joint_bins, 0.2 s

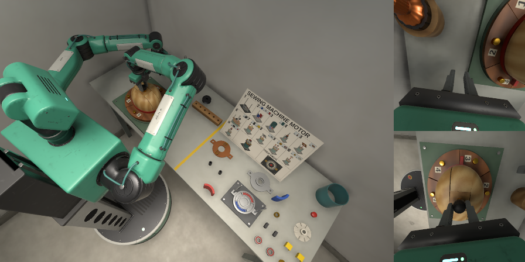R joints 114 -4 -113 89 -64 68 169, 500 141 169, 0 0 -100, 100 7 0, 30. L joints 85 32 -88 76 85 -89 -55, 702 201 101, 0 1 -100, -99 17 0, 22. Torso joints 576. Base. Camera 53 -482 1015, 41 24 -88, 57 -82 4

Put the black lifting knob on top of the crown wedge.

128 128 128 128 128 128 128 96 128 128 128 128 128 128 128 51 128 128 128 128
